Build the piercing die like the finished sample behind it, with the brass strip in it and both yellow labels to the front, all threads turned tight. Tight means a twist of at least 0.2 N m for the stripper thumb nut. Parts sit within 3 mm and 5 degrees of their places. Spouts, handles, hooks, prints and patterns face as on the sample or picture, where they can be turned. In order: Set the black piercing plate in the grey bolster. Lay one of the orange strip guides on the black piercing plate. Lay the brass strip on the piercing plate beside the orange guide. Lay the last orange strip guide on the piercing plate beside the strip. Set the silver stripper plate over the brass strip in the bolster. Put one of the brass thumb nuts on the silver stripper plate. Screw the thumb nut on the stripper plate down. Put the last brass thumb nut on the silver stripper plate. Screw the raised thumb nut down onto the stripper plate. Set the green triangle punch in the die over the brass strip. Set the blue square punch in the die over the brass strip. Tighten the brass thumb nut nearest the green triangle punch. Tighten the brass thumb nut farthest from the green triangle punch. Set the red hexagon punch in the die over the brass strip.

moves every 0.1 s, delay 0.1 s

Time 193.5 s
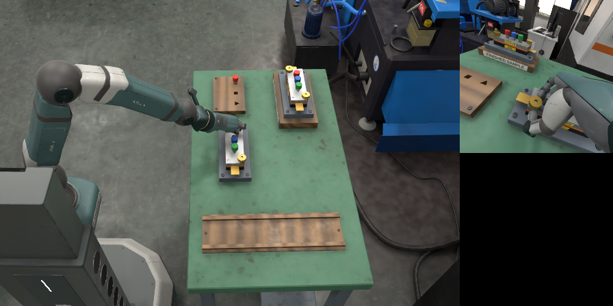C553 R501777487503591542600500493020t516522606i517571608m506543574e408675435

R500485500
R500471500
R500466500
R500472500
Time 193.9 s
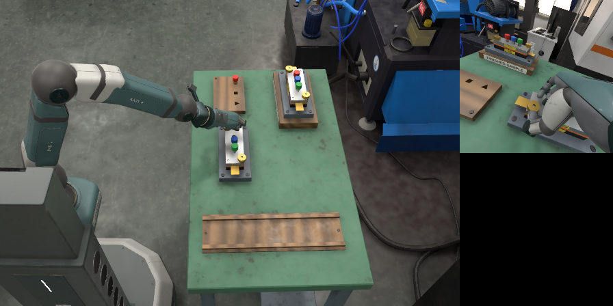C553 R501769487503591542600500493020t517522606i517571608m506543574e403673433

R500484500
hold
hold
R500500501
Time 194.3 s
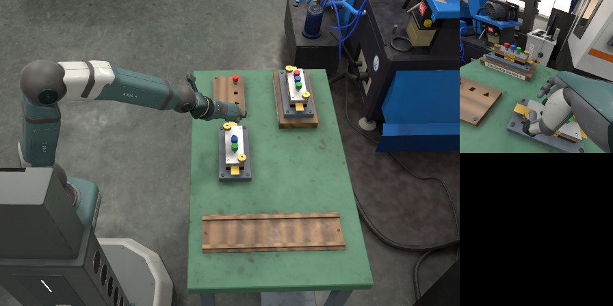C553 R501763487503591542600500493020t517522606i517571608m506543574e401673432

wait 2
Rt500500501i500501502m500500501
Rt501495509i500508510m499501512
Rt501483516i501521516m498510532
Rt501473515i505528513m499539546
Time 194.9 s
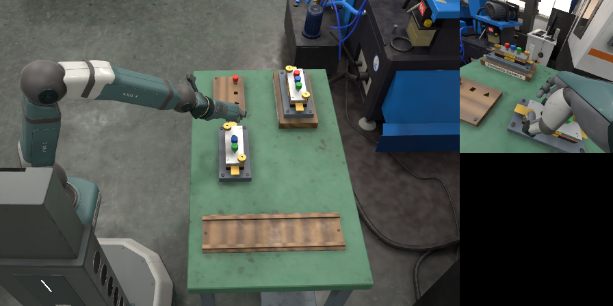C553 R501763487503591542600500493026t517519612i516577616m506543582e401673432

Rt501472507i507523505m501559536
Rt499483501m502544517
Rt497493500i503504500m502525502
Rt497497500m500511500
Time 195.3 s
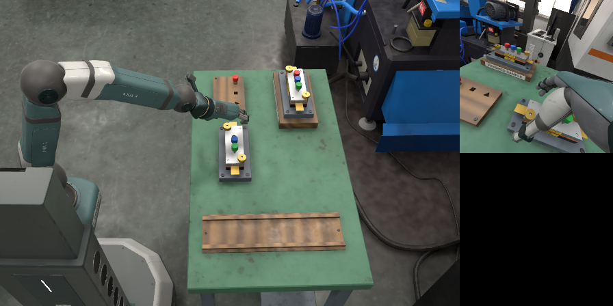C553 R501763487503591542600500493096t517489623i523606624m506599625e401673432

hold
Rt500509501i500495501m500493500
R502500500497497500500t500516501i500488500m500489499
R503499501494493499500t500515501i500490500m500489500
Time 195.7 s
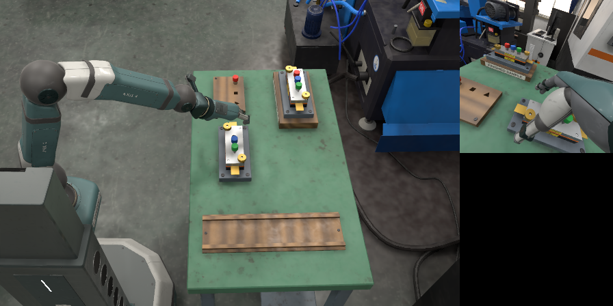C553 R501763487503591541600500493091t515494624i523600626m506600626e401673432

R505499502490490498500t500512500i500493499m500488500
R506498502489487498500t500512500i500491499m500488500
R507499502488486498500t500513500i500489500m500488500
R507498502488486498500t500512500i500489500m500488500
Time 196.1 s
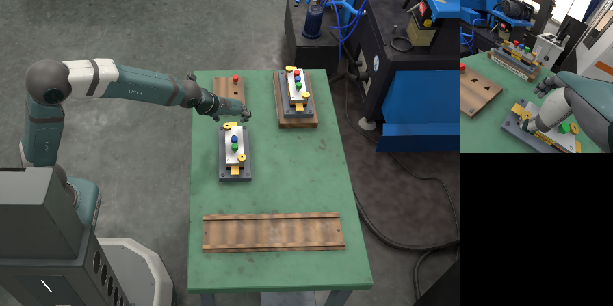C553 R503763487500596528600497509060t515511625i523587625m506585625e404673433

R506499502488486498500t500510500i501488500m500488500
R506498503488485498500t500502500i500489500m500495500
R506498503489486498500t500502500i500495500m500495500
R506499502490487498500t500499500m500499500
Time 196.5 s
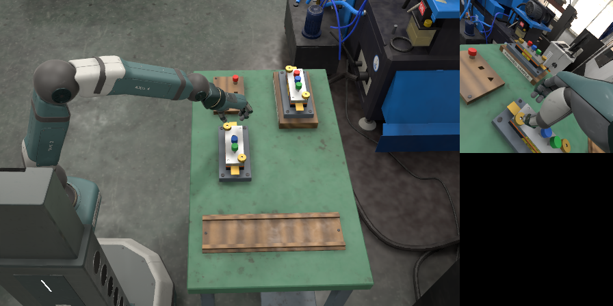C553 R506762487499599511595498530037t515520625i524573626m506573625e407675435

R504499501492489499500t500508498i500497499m500495499
R503500501494492499500t500503500i500498500m500499500
Rt500508499i500495499m500496499
Rt500498500i500501500m500501500
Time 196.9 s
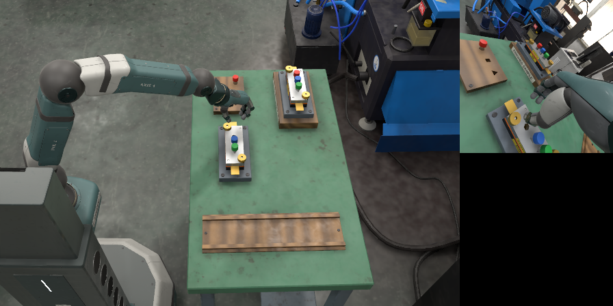C553 R508762488500600500590500543030t515525624i524570625m506570625e409676436

Rt500498500i500501500
hold
B501500500
B507500500
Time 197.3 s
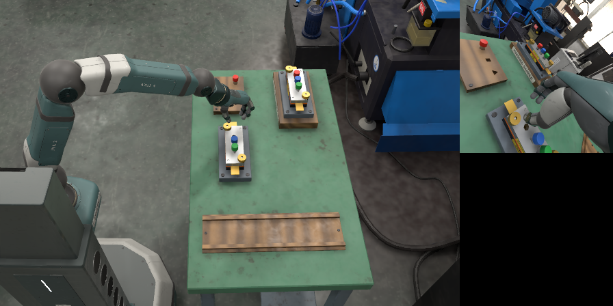C553 R508762488500600500590500543031t515524624i524571625m506570625e410676436

B518500500
B532500501
B545500501
R500500501 B554500501
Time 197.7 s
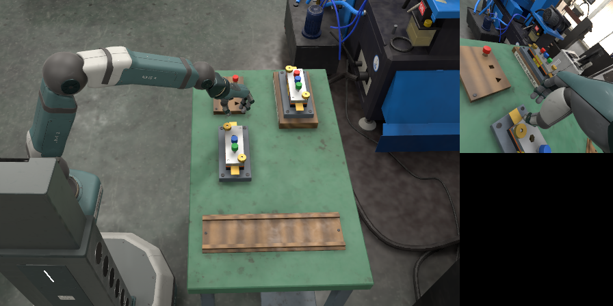C553 R508762497500600500590500543032t515524624i524571625m506570625e410676443

B561500500
B564500501
B565500501
B562500501
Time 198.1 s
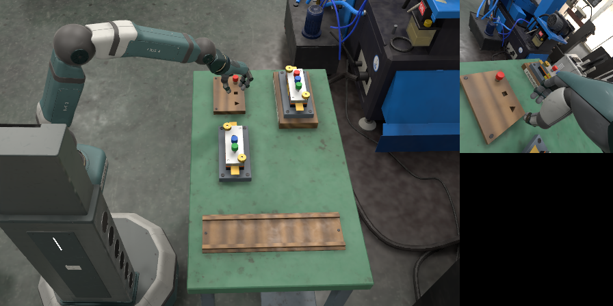C553 R508762523500600500590500543032t515524624i524571625m506571625e410676468

B556500501
B546500501
B536500500
B523500500
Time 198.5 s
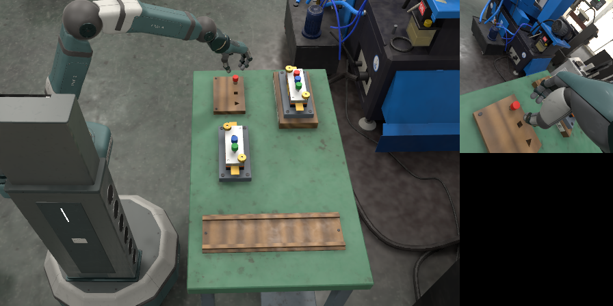C553 R508762547500600500590500544032t515524624i524571625m506571625e410676495

B510500500
hold
hold
hold
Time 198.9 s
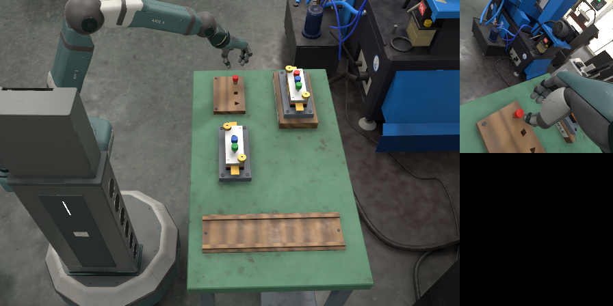C553 R508762549500600500590500544032t515524624i524571625m506571625e410676498

hold
hold
R501513499
R501526499
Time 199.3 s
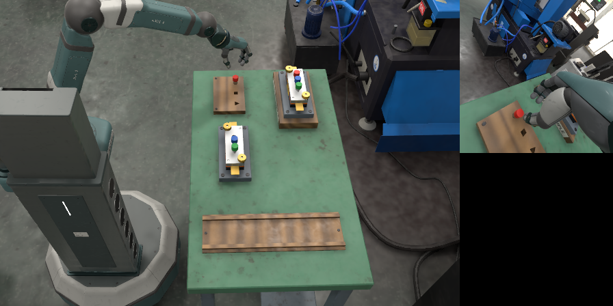C553 R508764549500600500590500544032t515524624i524571625m506571625e410676498

R501530499
R501526500
R500522500
R500519500
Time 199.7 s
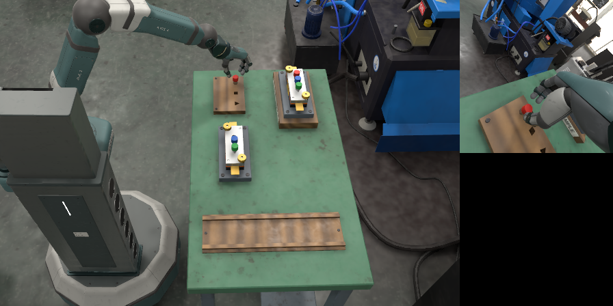C553 R508774549500600500590500543032t515524624i524571625m506571625e414678499

R500511500
hold
hold
Rt500504500i500496500m500496500
hold
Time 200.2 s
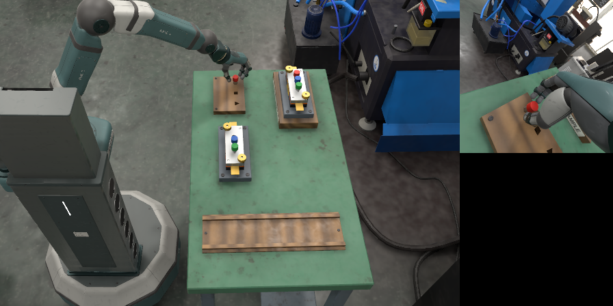C553 R508778549500600500590500543032t515524624i524571625m506571625e416680501

Ri500496500m500496500
Rt500503500i500496500m500496500
Ri500496500m500496500
Rt500503500i500496500m500496500
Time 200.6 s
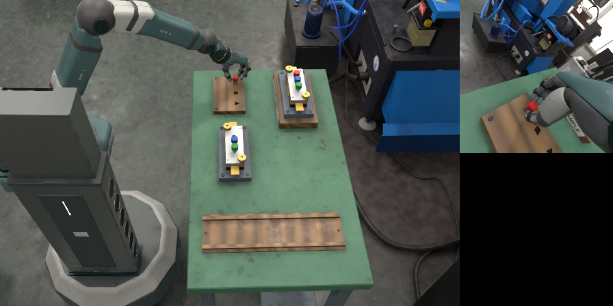C553 R508778549500600500590500543023t515528624i524566625m506566625e416680500

Rt500503500i500496500m500496500
Rt500503500i500496500m500496500
Rt500498500i500496500m500501500
Ri500495500
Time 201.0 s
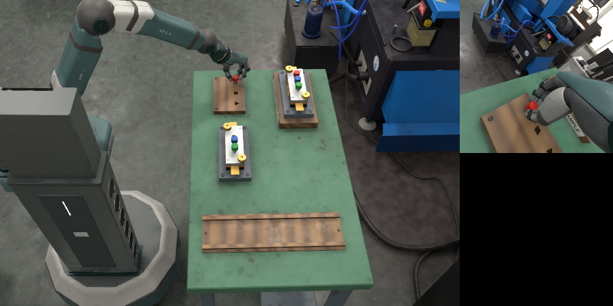C553 R508778549500600500590500543016t516530624i524561625m506561625e416679500

Rt500504499i500499499m500498499
Rt500508499i499499499m500496499
Rt500505499m500497499
hold
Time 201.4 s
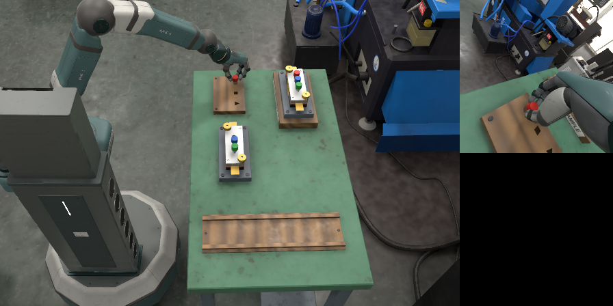C553 R508778549500600500590500543015t515530624i524559625m506561625e416680500

Rt500504499i500497499m500497499
Rt500505499
hold
R500499500
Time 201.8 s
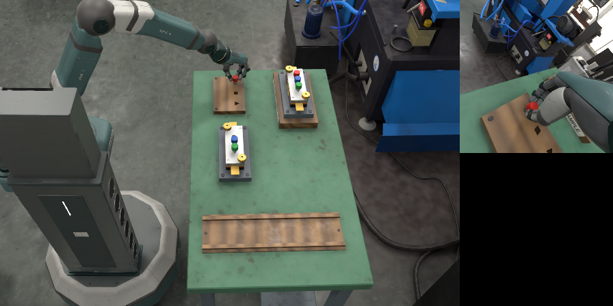C553 R508778549500600500590500543014t515531624i524559625m506561625e416679500

R500492500
R500484500
R500475500
R500467499t500506499m500496499
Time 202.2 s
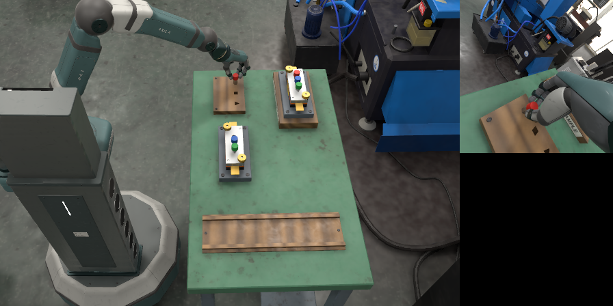C553 R508774549500600500590500543014t515531624i524559625m506561625e414678499

R500458495500501501500t500507498i499497499
R500455488500502501500t500508498
R501468473499505503500i499496499m500495498
R501486457498508505500
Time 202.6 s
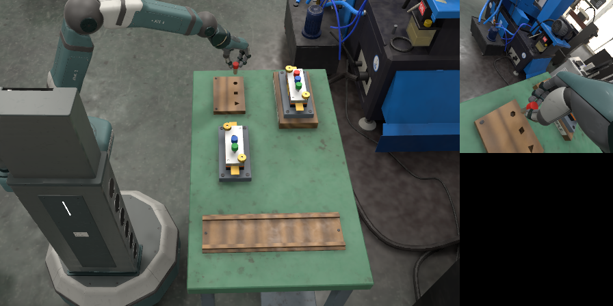C553 R508759547500600500591500542014t515531624i524559625m506561625e409675496

R502497448498510506500
R502500445498511506500
R502500445498511506500
R502501445498511506500
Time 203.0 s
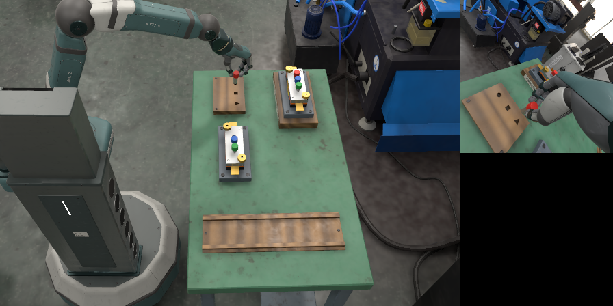C553 R508755528492600498595508529014t515531624i524559625m506561625e406674491

R502501444499511506500
R502500444499512506500
R502500444499512506500
R502501443499512506500
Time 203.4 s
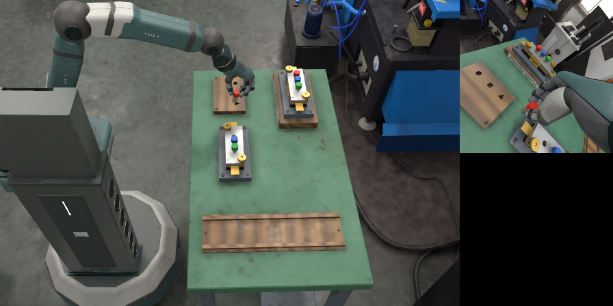C553 R509756503482598499598518511014t515531624i524559625m506561625e407674485

R502501444499511506500
R502502447500511506500
R503510463500508507500
R504519479500504509500
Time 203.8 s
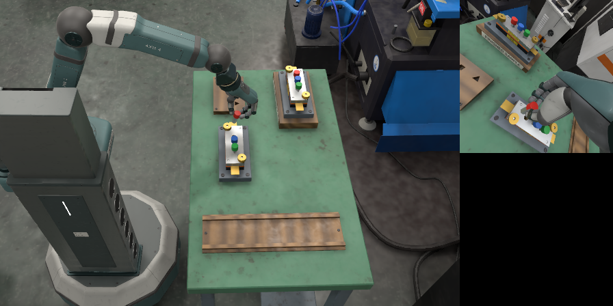C553 R509756484474597502597526497014t515531624i524559625m506561625e409674482

R505522492500501508500
R504517497500500506500
R501509499
R500503499
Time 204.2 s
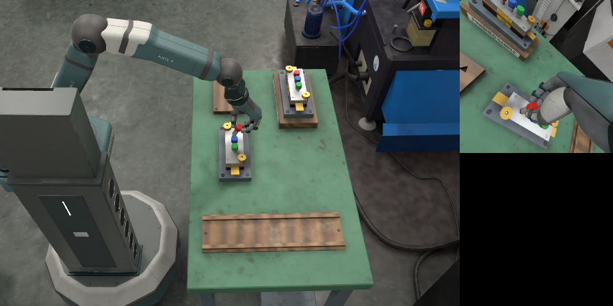C553 R511764479464593503593536493014t515531624i524559625m506561625e418678480

hold
Rt501508498i500498499
R500500500
R499501500500499500500
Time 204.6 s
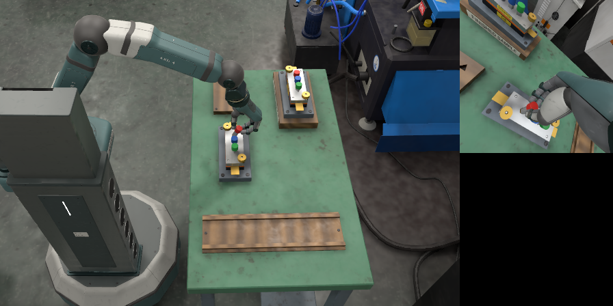C553 R511765478463593503593537493014t515531624i524559625m506561625e418679480

R499501500499498500500
R500501500499498500500
R500502500
R501502500
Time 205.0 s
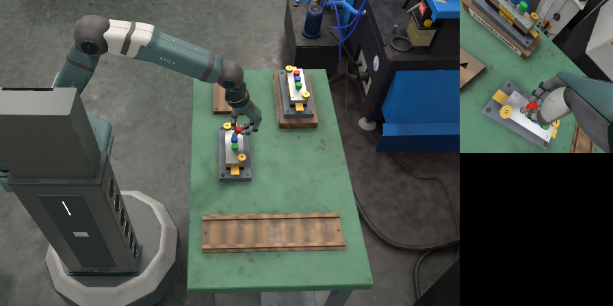C553 R511765478463593502593537495014t516531624i524559625m506561625e418679480

R502501500500500500500
R502500500500500499500
R501500500500500497500
R498499500500500493500
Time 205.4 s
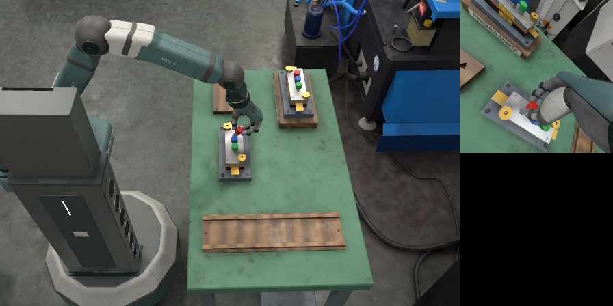C553 R511766478464593502593536495014t516531624i524559625m506561625e419679480

R495499500499500488500
R492500500499500486500m499494497
R492500500499501486500
R493501500499501486500
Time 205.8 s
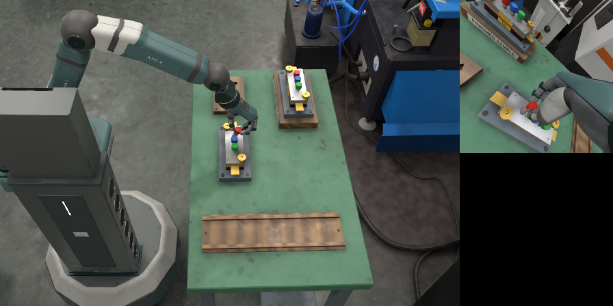C553 R509766478480598501598520495013t516531624i524559625m506561625e411675481

R493502501499500487500
R493503501499500489500
R495503500499500491500
R497501500
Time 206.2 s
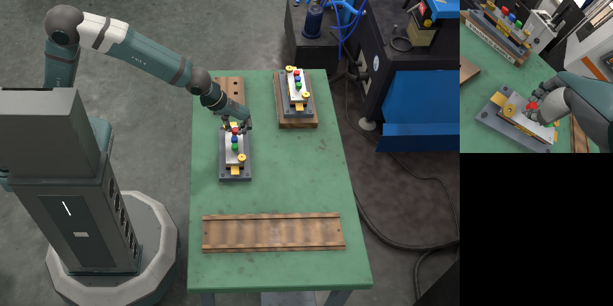C553 R507767479498600500600502494013t516531624i524559625m506560625e403672481

R499500500500500498500
R500500500
hold
hold
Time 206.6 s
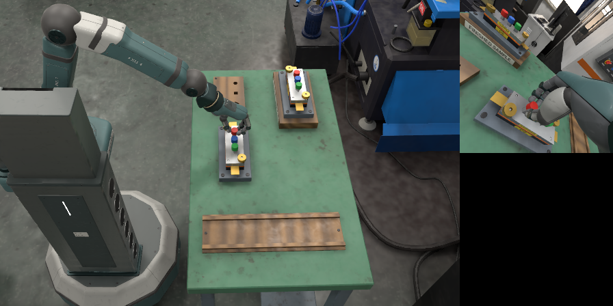C553 R507767479501600500600499494013t516531624i524559625m506560625e401672481

R500502500
R500504500499499500500
R500505501499498500500
R500505501499498499500t500506499i499498500m500496499
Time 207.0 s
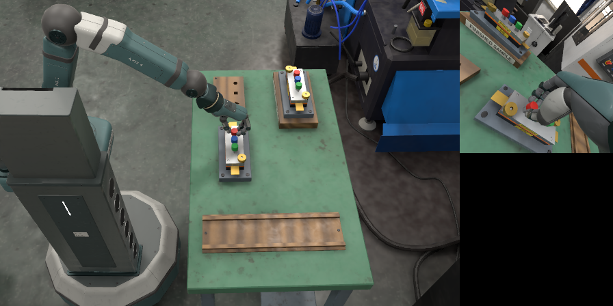C553 R507768479501600499600499495013t516531624i524559625m506560624e401672481

R500504500t500502500i500499500m500499500
Rt500499500i500501500m500501500
Rt500497500i500503500m500503500
R500501500t500495500i500506500m500505500
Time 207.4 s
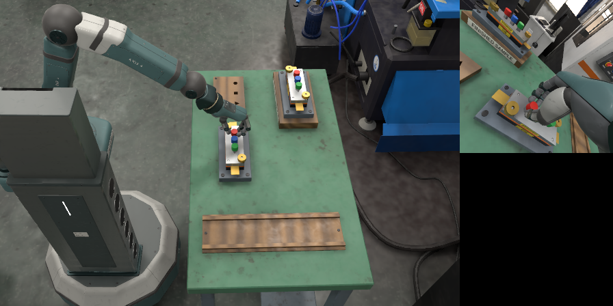C553 R507769479502600498600498497016t516530625i524560625m506561625e401672481

Rt500492500i500509500m500509500
Rt500495500
Rm501504500
hold
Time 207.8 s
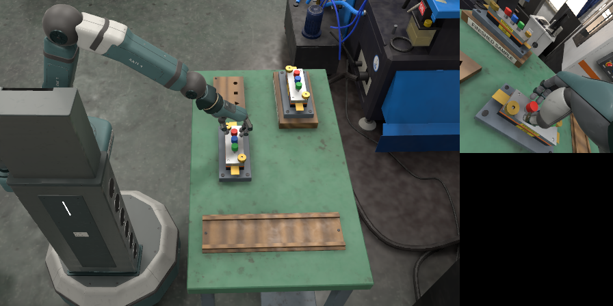C553 R507769479502600498600498497031t516523624i524569625m506570625e401672481

Ri500501500
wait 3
R500487500t500501500
R498474498t500494500i500506500m500507500
R487466491500503501500t500486500i500514500m500515500
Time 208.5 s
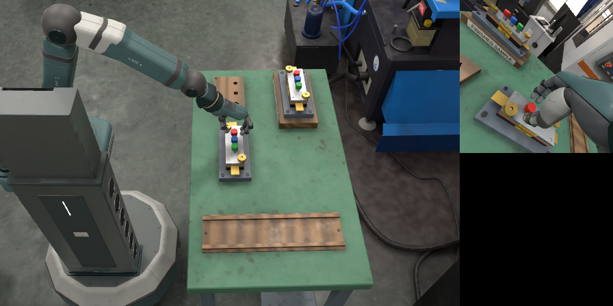C553 R507766479502600498600498497032t515523624i524570625m507570625e401672481

R475467484501505501500t500487500
R467470479501507501500
R466475477501508501500m500502500
R473482480501507501500
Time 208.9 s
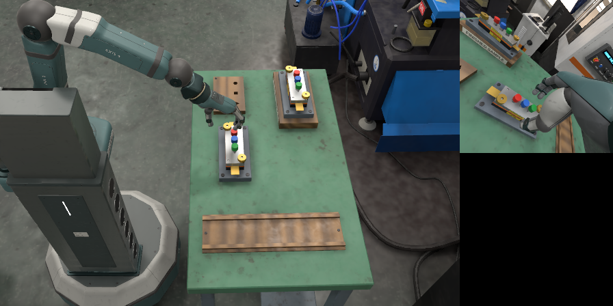C553 R497753472501600499599499489059t515510625i524584625m507584625e387669482

R480489485500505501500
R489495492
R497498497500501501500
R500500499
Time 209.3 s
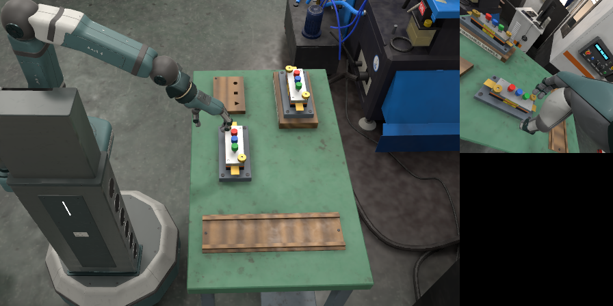C553 R489749467500600500599500483060t515509624i524584625m507584625e377669483

hold
hold
hold
hold
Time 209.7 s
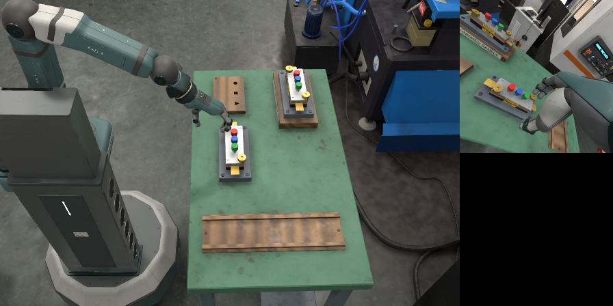C553 R489749467500600500599500483060t515509624i524584625m507584625e378669483

hold
hold
hold
hold
